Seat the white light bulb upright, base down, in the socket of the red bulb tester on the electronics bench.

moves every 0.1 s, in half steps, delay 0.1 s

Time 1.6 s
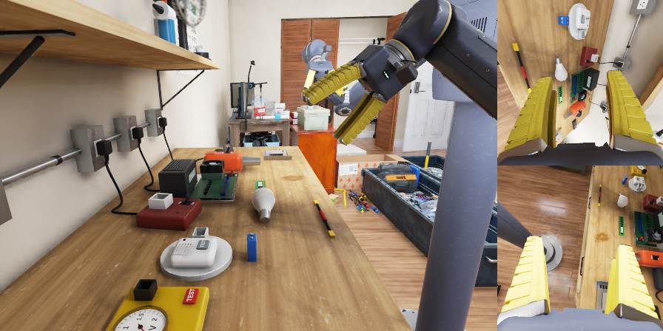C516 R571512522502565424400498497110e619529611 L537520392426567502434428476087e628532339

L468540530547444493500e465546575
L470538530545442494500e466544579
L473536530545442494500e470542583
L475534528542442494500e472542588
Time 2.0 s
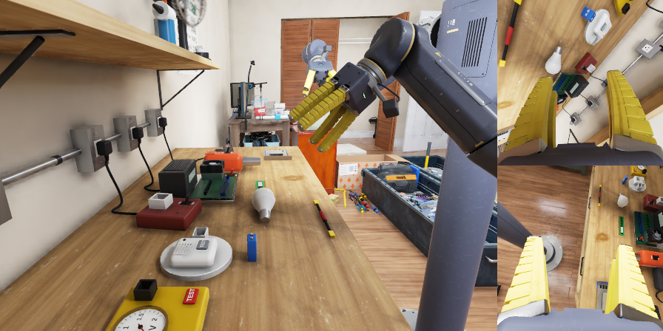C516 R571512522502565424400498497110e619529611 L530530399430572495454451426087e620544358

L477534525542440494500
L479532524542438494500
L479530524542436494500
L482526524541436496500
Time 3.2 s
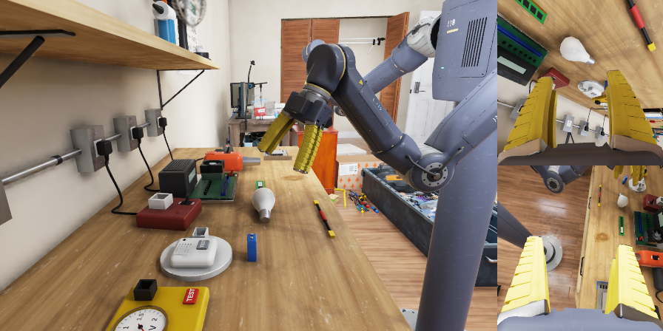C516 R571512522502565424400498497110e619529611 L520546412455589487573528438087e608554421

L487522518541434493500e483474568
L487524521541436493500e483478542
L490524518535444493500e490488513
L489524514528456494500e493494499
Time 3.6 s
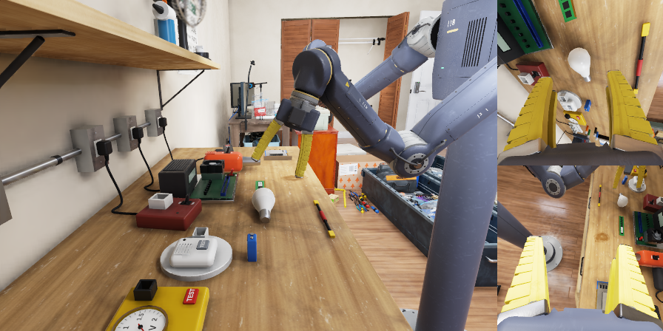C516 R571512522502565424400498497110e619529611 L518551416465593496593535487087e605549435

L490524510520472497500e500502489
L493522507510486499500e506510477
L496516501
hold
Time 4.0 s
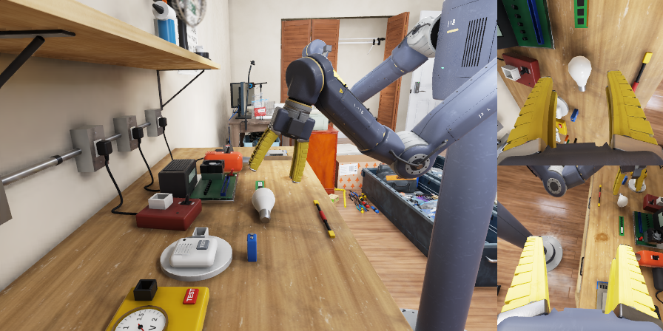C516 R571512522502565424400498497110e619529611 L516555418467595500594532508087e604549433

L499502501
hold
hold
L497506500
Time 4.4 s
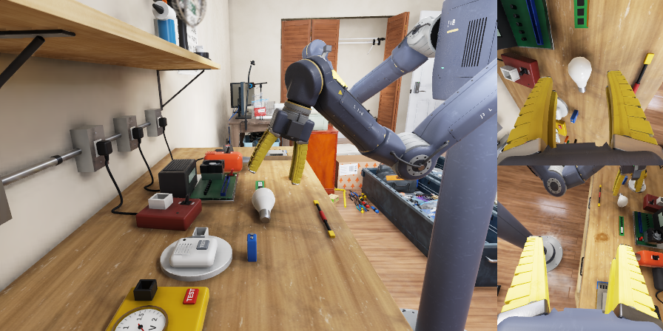C516 R571512522502565424400498497110e619529611 L516556418467594500594533508087e604549431

L492520500
L486540500
L480556500
L480560500e513518450
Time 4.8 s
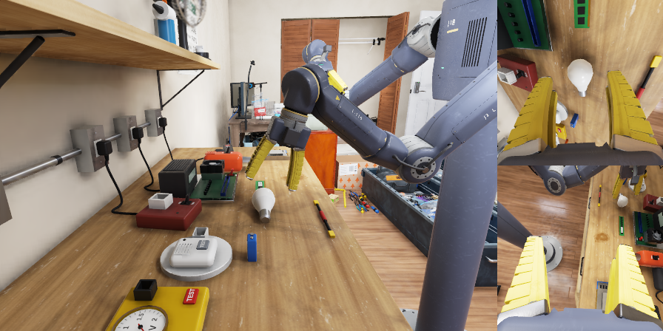C516 R571512522502565424400498497110e619529611 L513562418467595500594532508087e605550428

L482556499
L484542499
L490528501
L496514499500500503500
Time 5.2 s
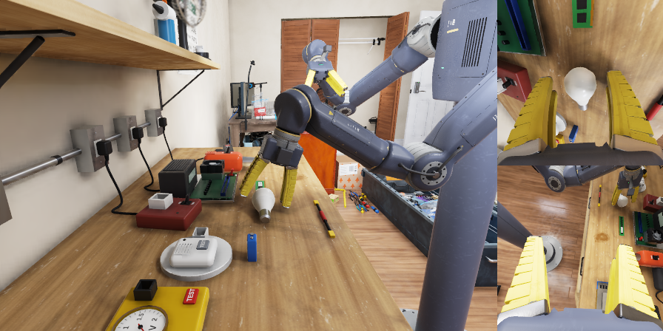C516 R571512522502565424400498497110e619529611 L510572418468595500594532508087e607553420

L499506499
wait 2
L500500500500500500460
L500500500500500500460
L500500500500500500460
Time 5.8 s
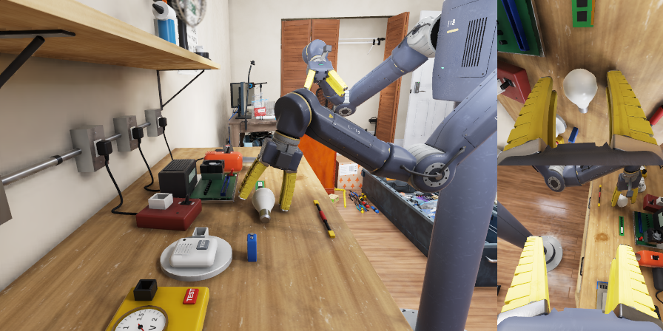C516 R571512522502565424400498497110e619529611 L509573418467594500594533508087e608553419

hold
L500500500500500500461
hold
hold
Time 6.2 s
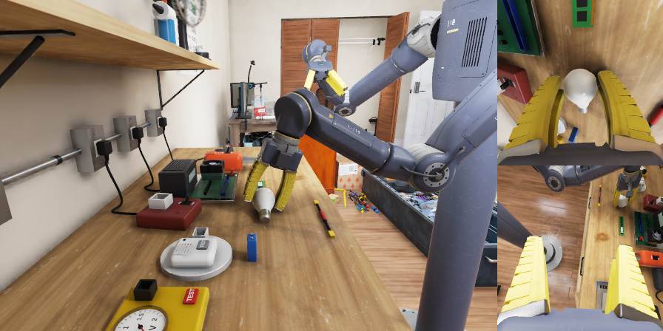C516 R571512522502565424400498497110e619529611 L509573418466594500594533508055e608553419

hold
hold
L500496500
L500488500
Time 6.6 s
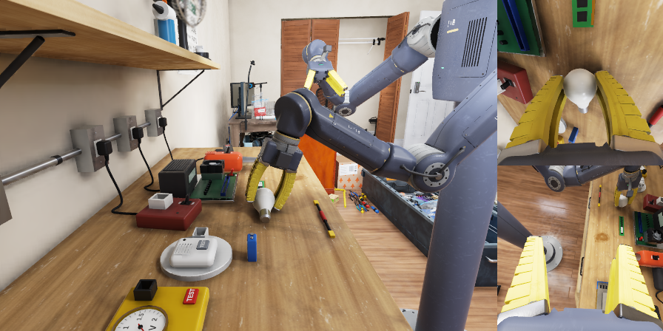C516 R571512522502565424400498497110e619529611 L509573418466594500594533508051e608553419

L497464500
L494434500501498501500e473476524
L486410497506494506500e466468525
L476400490516486513500e463466523
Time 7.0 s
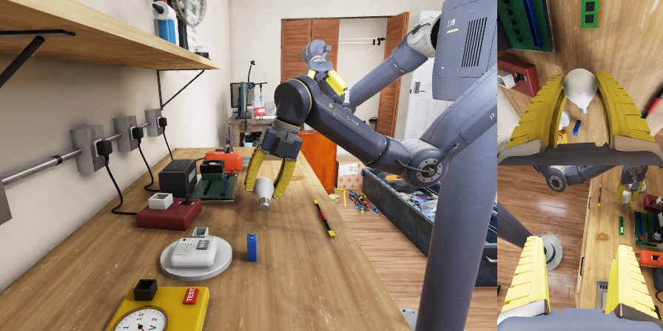C516 R571512522502565424400498497110e619529611 L509563418465594501593534509051e605551422

L463406486527478521500e469470509
L455424480535472527500
L446442477542470531500
L441452475545470531500
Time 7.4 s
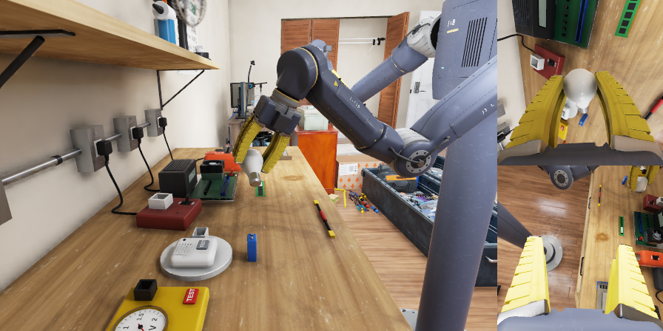C516 R571512522502565424400498497110e619529611 L501546415451586513584544532051e598545424

L436462473548472531500
L431470473551474528500
L425478473552478527500
L422486476554480525500
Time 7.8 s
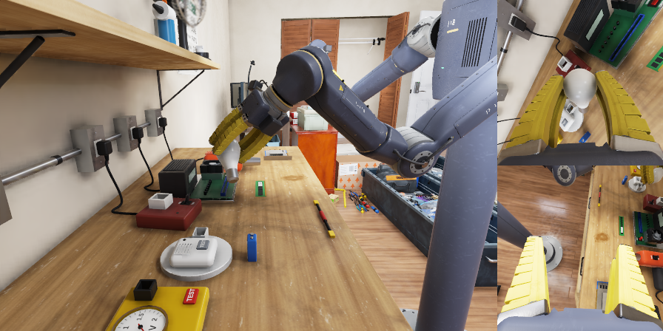C516 R571512522501565424400498497110e619529611 L487538410431567529566541563051e597544419

L421494480555482524500
L419498485557484523500
L417502490557486520500
L412510497557490517500
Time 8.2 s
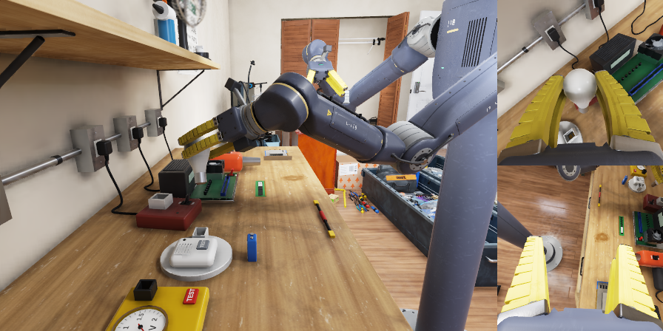C516 R571512522501565424400498497110e619529611 L468536406418537543552517584051e592538415

L412516506545494514500
L418522511528496508500
L436522516513498504500
L458520514
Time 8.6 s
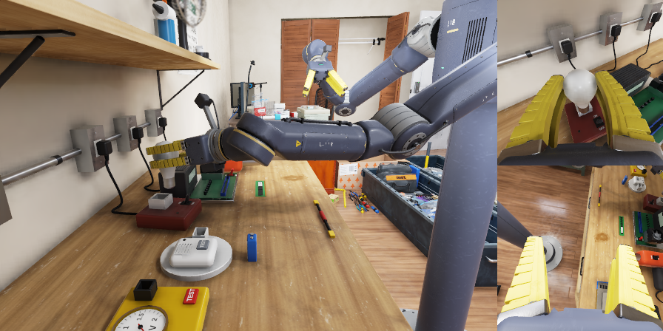C516 R571512522501565424400498497110e619529611 L452539408415521548549500587051e585529411

L475518511
L486514508499498499500
hold
L499504501
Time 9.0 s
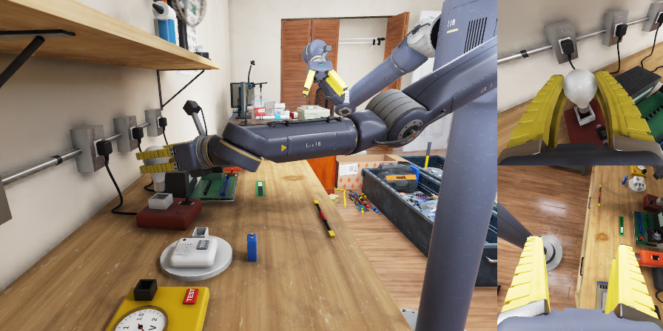C516 R571512522502565424400498497110e619529611 L447542410414520547548500588051e580522407

L500502500
hold
hold
L500504500
L500508500501500501500
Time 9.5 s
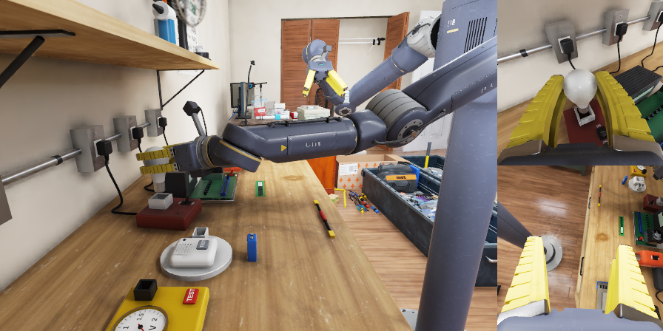C516 R571512522502565424400498497110e619529611 L447542410414521547548500588051e580522408

L500510497
L500512497
L500512500
L500512500
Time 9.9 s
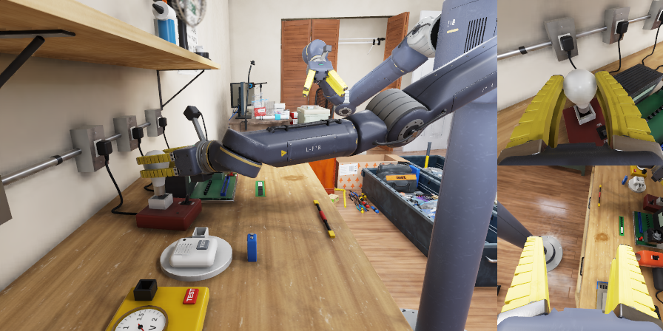C516 R571512522502565424400498497110e619529611 L447545410414520547548500588051e580521407

L500512500
L500512500
L500512500
L500510500
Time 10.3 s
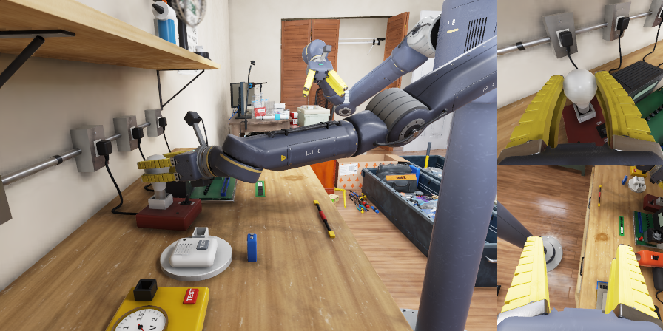C516 R571512522502565424400498497110e619529611 L447547410414520547548500588051e580521406

L500512500
L499512501
L500512500
L500510500
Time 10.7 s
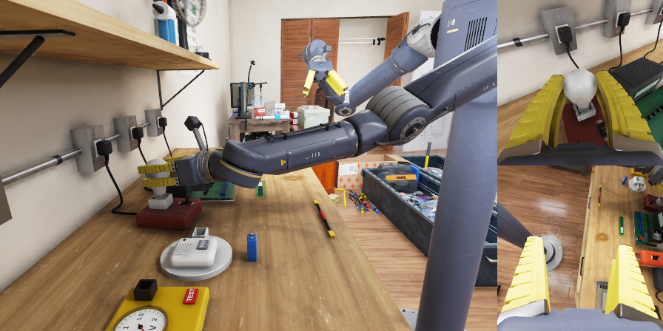C516 R571512522502565424400498497110e619529611 L447550410414520547548500588051e579520405

L500512500
L500512500
hold
hold
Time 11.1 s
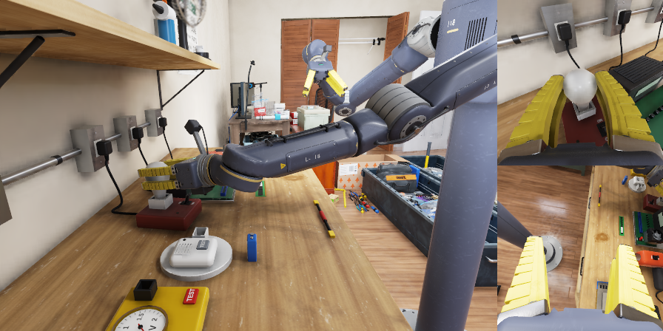C516 R571512522502565424400498497110e619529611 L447551410414519547548500588051e579519403

L500500500
hold
hold
hold
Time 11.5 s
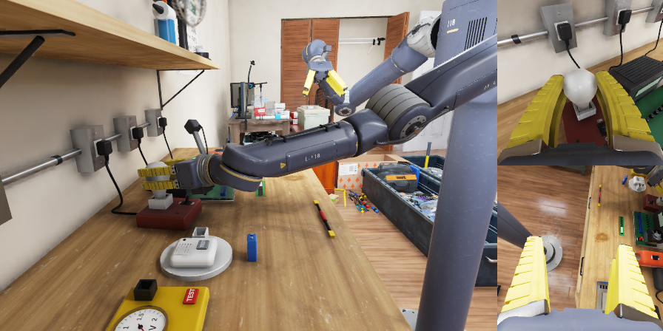C516 R571512522502565424400498497110e619529611 L447551410414520547548500588051e579519404

hold
hold
L500500500500500500536
hold
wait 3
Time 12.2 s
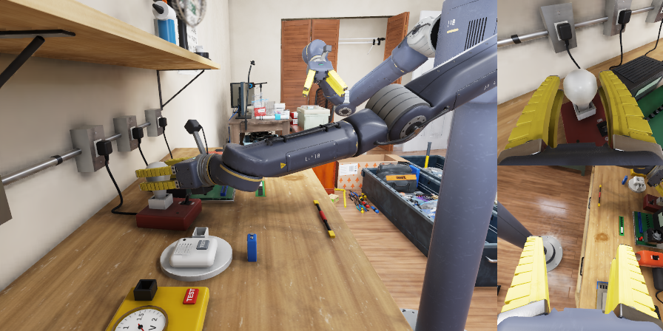C516 R571512522502565424400498497110e619529611 L447551410414520547548500588071e579519404

hold
hold
hold
L504500499
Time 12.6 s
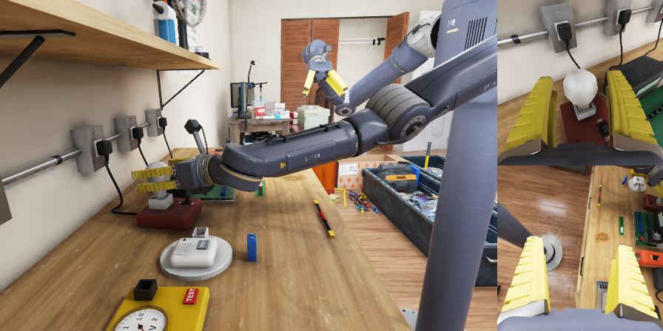C516 R571512522502565424400498497110e619529611 L447551410414520547548500588087e579519404

L508498494
L520492489
L538480479
L561476470
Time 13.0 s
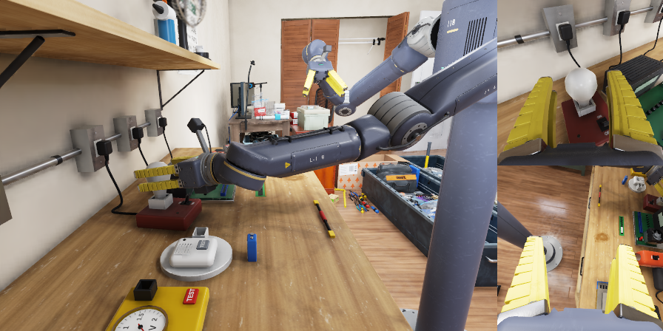C516 R571512522502565424400498497110e619529611 L450550408414520547548500588087e581523405

L575470462
L581466456
L583468456
L578474459
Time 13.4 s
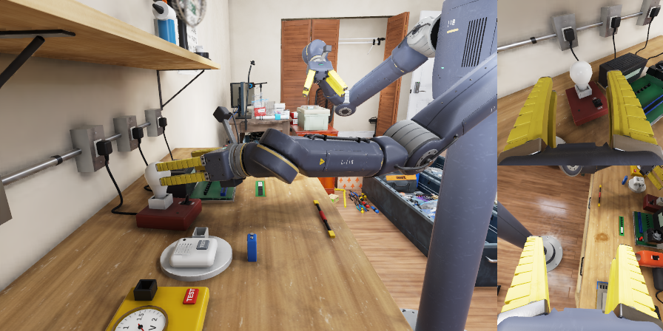C516 R571512522502564424400498497110e619529611 L466544400414520547548500588087e592538411

L568482463
L552488470
L534494480
L520498489
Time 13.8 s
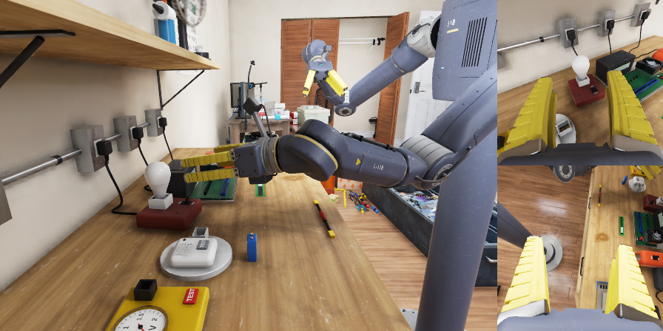C516 R571512522502564424400498497110e619529611 L479540393414520547548500588087e600547410

hold
hold
hold
hold
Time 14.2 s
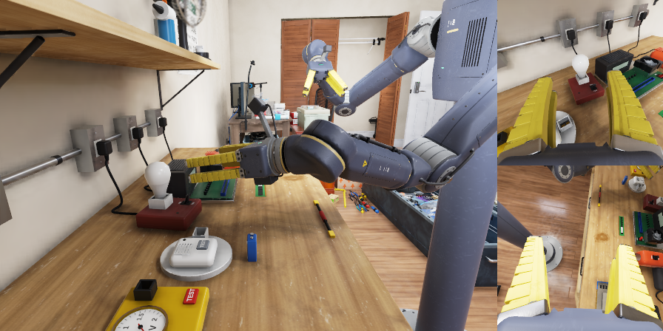C516 R571512522502565424400498497110e619529611 L480540392414520547548500588087e602549409

hold
hold
hold
hold
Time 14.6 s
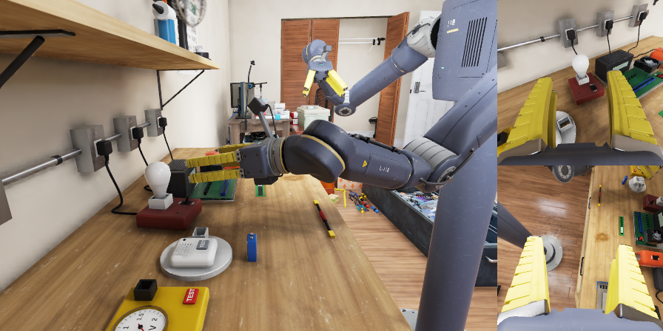C516 R571512522502565424400498497110e619529611 L480540392414520547548500588087e602549409

hold
hold
hold
hold
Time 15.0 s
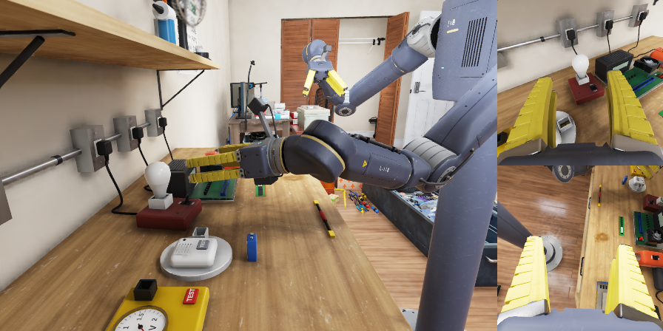C516 R571512522502565424400498497110e619529611 L480540392414520547548500588087e602549409

done
